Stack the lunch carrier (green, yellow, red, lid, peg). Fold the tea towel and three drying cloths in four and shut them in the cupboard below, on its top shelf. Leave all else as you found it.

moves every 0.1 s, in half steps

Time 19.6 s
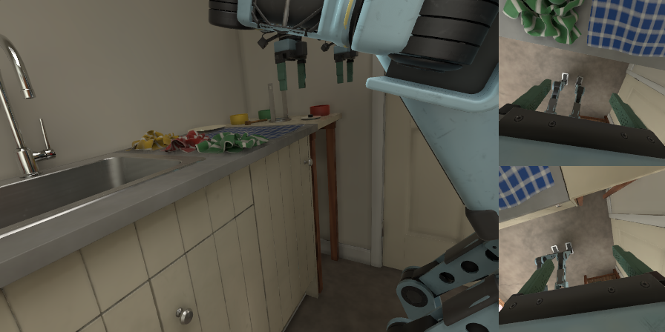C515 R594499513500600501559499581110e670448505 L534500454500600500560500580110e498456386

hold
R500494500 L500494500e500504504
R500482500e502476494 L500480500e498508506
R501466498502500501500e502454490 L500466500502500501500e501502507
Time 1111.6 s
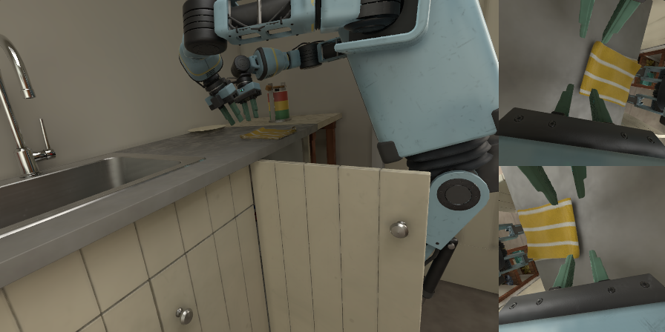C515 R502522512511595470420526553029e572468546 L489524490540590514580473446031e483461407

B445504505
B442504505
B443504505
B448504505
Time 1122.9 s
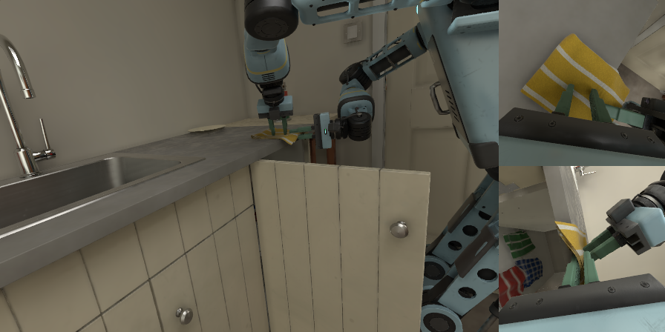C515 R530535471405504531496400501009e605498518 L523536478511588546597500477030e514462380

R500508500500500500495
R500508500
hold
hold
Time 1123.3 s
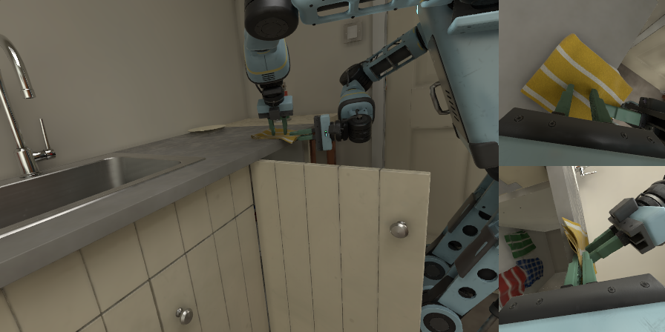C515 R530536471405503531497400501005e605498517 L523536478511588546597500477030e514462380

hold
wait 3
L500498500
L499490497
L497476492
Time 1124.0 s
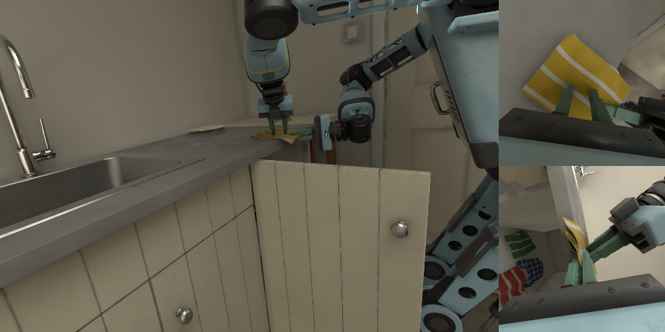C515 R530536471405503531497400501005e605499517 L523536478511588545597499477031e514461380

R500500500 L497460488499500502497
R500498500 L496450483
R503494499499500497500 L495446481e497466472
R507486494500500496500e496484505 L492444473500502500500e495466465
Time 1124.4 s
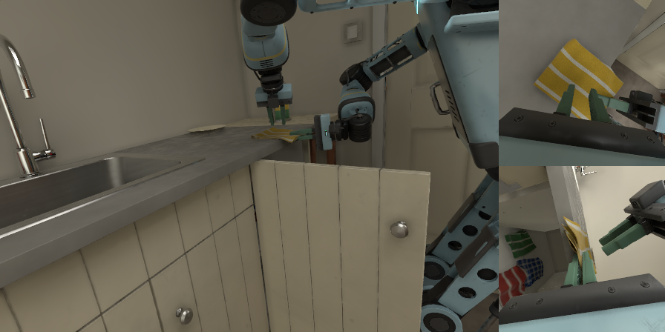C515 R530536471405504531496400501005e605498518 L522526474510589545597500478028e513455375

R510478491498500495500 L490442467500504500500e496468459
R514474488497500492500 L490440463e497472455
R515472491497500492500 L490442461500504500500e498476454
R515468491497500492500 L488438462500504500503e500474454
